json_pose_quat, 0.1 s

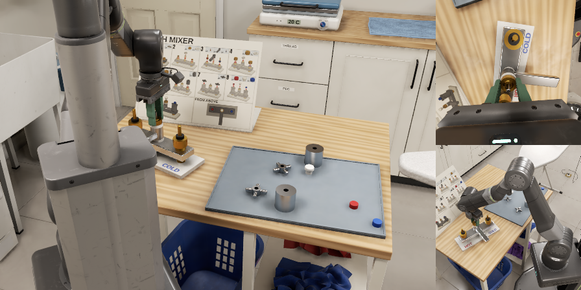R 491 -268 129, 0 0 -100, -66 75 0, 32. Base. Camera -660 67 737, 78 -36 -51, -42 -91 0
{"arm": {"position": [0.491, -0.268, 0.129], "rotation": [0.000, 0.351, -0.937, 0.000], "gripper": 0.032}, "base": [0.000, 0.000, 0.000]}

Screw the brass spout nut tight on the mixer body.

{"arm": {"rotation": [0.001, 0.331, -0.944, 0.000], "gripper": 0.019}}
